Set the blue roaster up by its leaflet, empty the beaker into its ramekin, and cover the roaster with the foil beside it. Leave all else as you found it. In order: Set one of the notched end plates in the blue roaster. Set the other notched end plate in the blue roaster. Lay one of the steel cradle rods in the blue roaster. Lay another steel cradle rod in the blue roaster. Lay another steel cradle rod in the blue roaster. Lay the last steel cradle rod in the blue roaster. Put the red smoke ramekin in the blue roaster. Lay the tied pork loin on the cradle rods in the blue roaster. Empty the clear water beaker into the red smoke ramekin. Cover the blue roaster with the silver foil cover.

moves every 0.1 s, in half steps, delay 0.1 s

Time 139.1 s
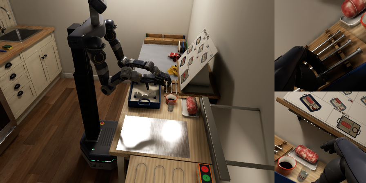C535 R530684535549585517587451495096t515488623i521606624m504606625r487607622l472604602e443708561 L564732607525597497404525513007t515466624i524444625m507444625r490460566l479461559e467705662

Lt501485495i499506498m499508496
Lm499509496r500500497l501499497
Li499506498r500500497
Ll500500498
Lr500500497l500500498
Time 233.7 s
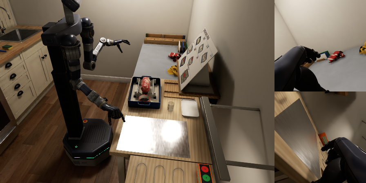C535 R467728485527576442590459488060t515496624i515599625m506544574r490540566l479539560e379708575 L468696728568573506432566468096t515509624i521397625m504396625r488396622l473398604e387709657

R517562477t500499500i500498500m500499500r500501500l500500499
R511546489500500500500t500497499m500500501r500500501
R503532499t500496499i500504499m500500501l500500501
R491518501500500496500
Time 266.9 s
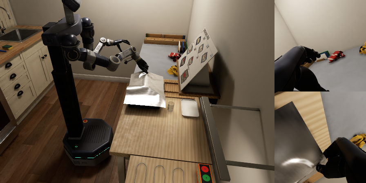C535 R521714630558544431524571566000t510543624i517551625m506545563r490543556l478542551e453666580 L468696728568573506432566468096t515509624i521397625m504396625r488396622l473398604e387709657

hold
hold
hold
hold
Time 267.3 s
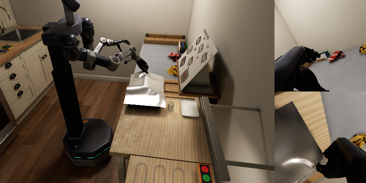C535 R521714630558544431524571566000t510543624i517551625m506545563r490543556l478542551e453666580 L468696728568573506432566468096t515509624i521397625m504396625r488396622l473398604e387709657

hold
hold
hold
hold
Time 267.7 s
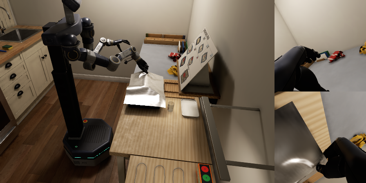C535 R521714630558544431524571566000t510543624i517551625m506545563r490543556l478542551e453666580 L468696728568573506432566468096t515509624i521397625m504396625r488396622l473398604e387709657

hold
hold
hold
hold
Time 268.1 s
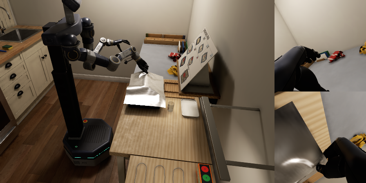C535 R521714630558544431524571566000t510543624i517551625m506545563r490543556l478542551e453666580 L468696728568573506432566468096t515509624i521397625m504396625r488396622l473398604e387709657

hold
hold
hold
hold
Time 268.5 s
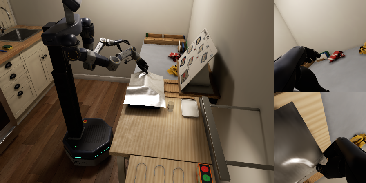C535 R521714630558544431524571566000t510543624i517551625m506545563r490543556l478542551e453666580 L468696728568573506432566468096t515509624i521397625m504396625r488396622l473398604e387709657

hold
hold
hold
hold
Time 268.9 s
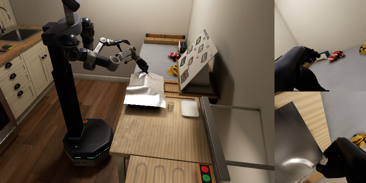C535 R521714630558544431524571566000t510543624i517551625m506545563r490543556l478542551e453666580 L468696728568573506432566468096t515509624i521397625m504396625r488396622l473398604e387709657

hold
hold
hold
hold
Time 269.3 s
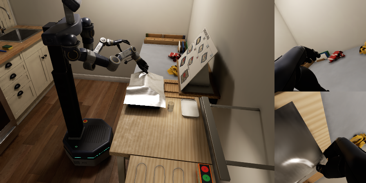C535 R521714630558544431524571566000t510543624i517551625m506545563r490543556l478542551e453666580 L468696728568573506432566468096t515509624i521397625m504396625r488396622l473398604e387709657

hold
hold
hold
hold
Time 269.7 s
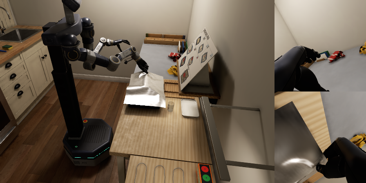C535 R521714630558544431524571566000t510543624i517551625m506545563r490543556l478542551e453666580 L468696728568573506432566468096t515509624i521397625m504396625r488396622l473398604e387709657

hold
hold
hold
hold
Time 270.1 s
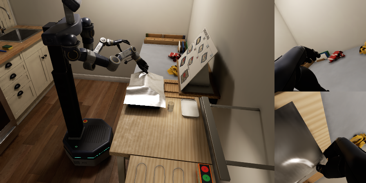C535 R521714630558544431524571566000t510543624i517551625m506545563r490543556l478542551e453666580 L468696728568573506432566468096t515509624i521397625m504396625r488396622l473398604e387709657

Rt506511497i502488496
Rt506502499i501497499m500499504r499500503l501499502
Rt505490500i499510500m500500507r500499504l501499503
Rt505485500i498519501m500499510r500498508l500498505
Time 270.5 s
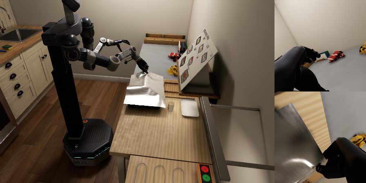C535 R521714630558544431524571566000t510540624i517551625m506544565r490542558l479541552e453666580 L468696728568573506432566468096t515509624i521397625m504396625r488396622l473398604e387709657

Rt504485500i498519500m500499508r500499504l500499503
Rt501492500i499509499m500500502
Ri500501499m500500501r500500502l500500502
Rr500499503
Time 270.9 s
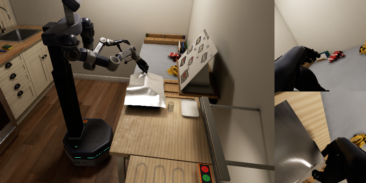C535 R521714630558544431524571566015t515526624i515568625m506544573r490541563l478540556e453666580 L468696728568573506432566468096t515509624i521397625m504396625r488396622l473398604e387709657

R498498506
R497494525l500500502
R498488540r500500501
R497486548l501500501
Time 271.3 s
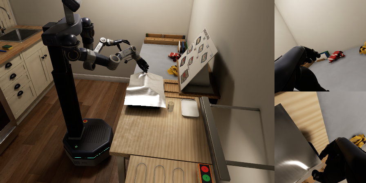C535 R521713633558544431524571566015t515526624i515568625m506544574r490540566l478540559e452665583 L468696728568573506432566468096t515509624i521397625m504396625r488396622l473398604e387709657

R488482543
R467466531500498500500l501499500
R444454520
R427442511e509492486
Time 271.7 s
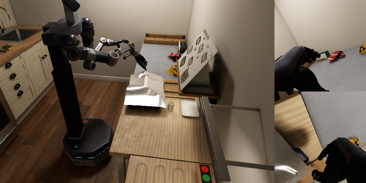C535 R516707642559544432524571566015t515526624i515568625m506544574r490540566l479539559e450661591 L468696729568573506432566468096t515509624i521397625m504396625r488396622l473398604e387709657

R420436509
R418434508500502500500
R419440504504506500500
R425446495512512496500
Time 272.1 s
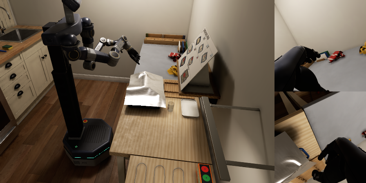C535 R499694645559544432524570567015t515526624i515568625m506544574r490540566l479539559e452660588 L468696728568573506432566468096t515509624i521397625m504396625r488396622l473398604e387709656

R437458485520518492500
R455472479524520492500
R469480475527522491500
R471484474529522492500
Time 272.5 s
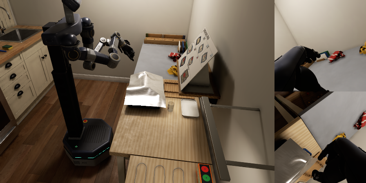C535 R487686642553552433536557574015t515526624i515568625m506544574r490540566l479539559e453662585 L468696728568573506432566468096t515509624i521397625m504396625r488396622l473398604e387709656

R470484476529522492500e501516475
R470482476527522491500
R470482476526522493500
R470484476526522493500
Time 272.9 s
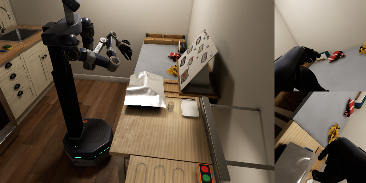C535 R480683637546563438552537577015t515526624i515568625m506544574r490540566l479539559e453666579 L468696728568573506432566468096t515509624i521397625m504396625r488396622l473398604e387709657

R471484474527522491500
R469484474527522491500e501508479
R469482475527520491500e523470468
R470482476527520491500e537436458
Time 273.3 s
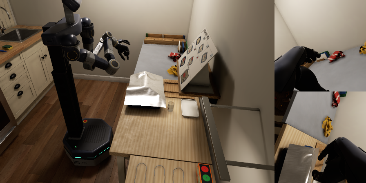C535 R474680632541573446566517573015t515526624i515568625m506544574r490540566l479539559e452670574 L468696728568573506432566468096t515509624i521397625m504396625r488396622l473398604e387709657

R471484474527522491500e536420460
R469486474526522493500e530418466
R470488476524520494500e522428474
R477490481521516495500e513444481
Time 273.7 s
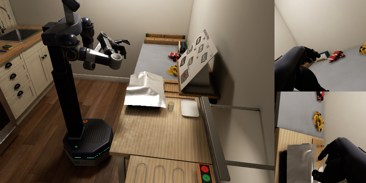C535 R468677627538581455577498563015t515526624i515568625m506544574r490540566l479539559e459654566 L468696728568573506432566468096t515509624i521397625m504396625r488396622l473398604e387709657

R485492488514512497500e509460488
R492496493
R497498497
hold
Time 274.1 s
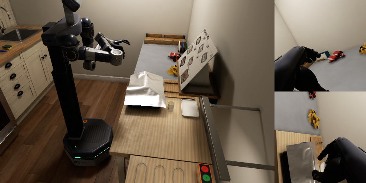C535 R465676625537583459582492557015t515526624i515568625m506544574r490540566l479539559e461645563 L468696728568573506432566468096t515509624i521397625m504396625r488396622l473398604e387710657

hold
hold
hold
R497498501
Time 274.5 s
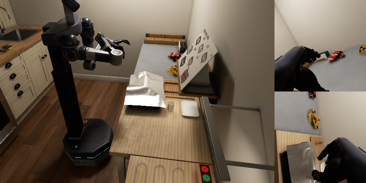C535 R465676625537583459582492557015t515526624i515568625m506544574r490540566l479539559e461646563 L468696728568573506432566468096t515509624i521397625m504396625r488396622l473398604e387710657

hold
hold
hold
hold
